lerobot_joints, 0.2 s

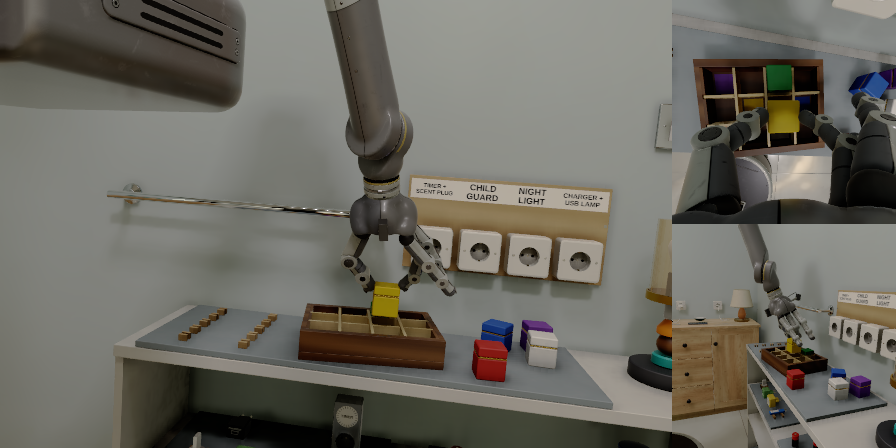R joints -5 55 -11 104 106 13 -40, 698 -27 141, 42 3 -91, 33 -93 12, 40, tips 0 -33 175, 30 96 176, 0 30 178, -30 108 171. Torso joints 943. Camera -190 -338 323, 90 43 -9, 43 -90 7
{"j1.pos": -5.5, "j2.pos": 55.2, "j3.pos": -11.4, "j4.pos": 103.6, "j5.pos": 105.6, "j6.pos": 13.2, "j7.pos": -40.2, "grip.pos": 26, "thumb_x.pos": 0.0, "thumb_y.pos": -32.6, "thumb_z.pos": 175.4, "index_x.pos": 30.3, "index_y.pos": 96.2, "index_z.pos": 175.5, "middle_x.pos": 0.0, "middle_y.pos": 30.4, "middle_z.pos": 177.7, "ring_x.pos": -30.3, "ring_y.pos": 107.6, "ring_z.pos": 170.5, "t1.pos": 943.3}

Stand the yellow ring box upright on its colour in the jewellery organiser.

{"j1.pos": -12.4, "j2.pos": 55.5, "j3.pos": -15.1, "j4.pos": 105.4, "j5.pos": 110.6, "j6.pos": 15.6, "j7.pos": -42.9, "grip.pos": 17, "thumb_x.pos": 0.0, "thumb_y.pos": -19.3, "thumb_z.pos": 171.5, "index_x.pos": 30.3, "index_y.pos": 94.5, "index_z.pos": 175.8, "middle_x.pos": 0.0, "middle_y.pos": 9.8, "middle_z.pos": 171.7, "ring_x.pos": -30.3, "ring_y.pos": 107.2, "ring_z.pos": 171.3, "t1.pos": 942.9}
